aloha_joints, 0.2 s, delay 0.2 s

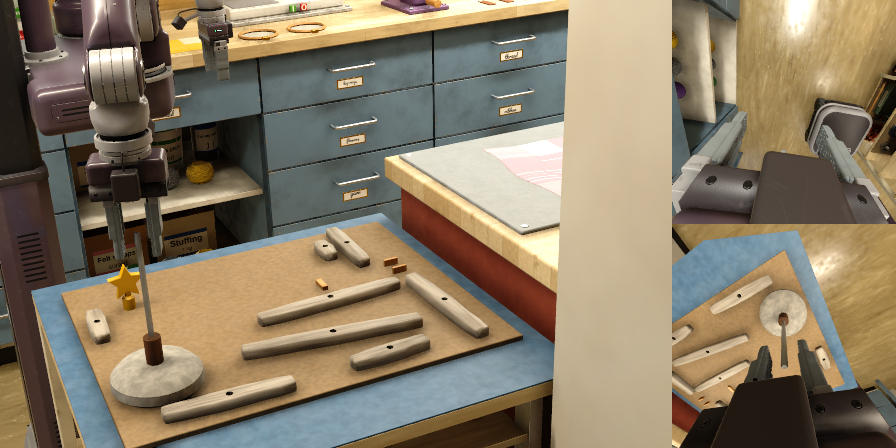R joints 104 36 25 75 0 44 4, -49 -640 218, -1 -1 -100, -95 30 0, 36. L joints 43 50 21 76 0 34 -43, 398 503 130, 0 0 -100, 0 -100 0, 94. Torso joints 752. Base. Camera -249 -1812 737, 35 85 -40, 92 -40 -5
[0.750, 0.865, 0.360, 1.327, 0.000, 0.591, -0.749, 1.00, 1.807, 0.620, 0.444, 1.301, -0.006, 0.770, 0.075, 0.38, 0.752, 0.000, 0.000, 0.000]

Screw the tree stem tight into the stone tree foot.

[0.750, 0.865, 0.360, 1.327, 0.000, 0.591, -0.749, 1.00, 1.806, 0.617, 0.446, 1.304, -0.005, 0.767, 0.000, 0.38, 0.752, 0.000, 0.000, 0.000]
